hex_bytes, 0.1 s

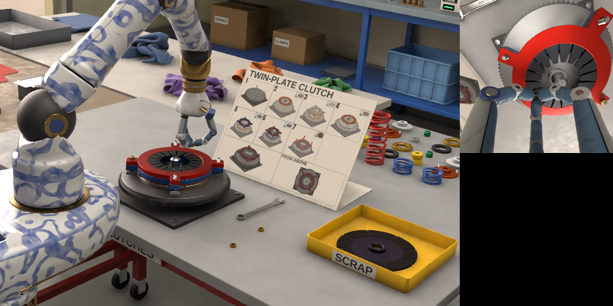R -60 688 1744, -1 100 -1, -100 -1 1, 8, tips 0 -12 132, 10 6 132, -10 6 132. Base. Camera 822, 2 37 93, 100 -6 0

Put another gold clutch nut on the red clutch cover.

71083F7F98047FD57DFFF800800800800800800800800800800800800
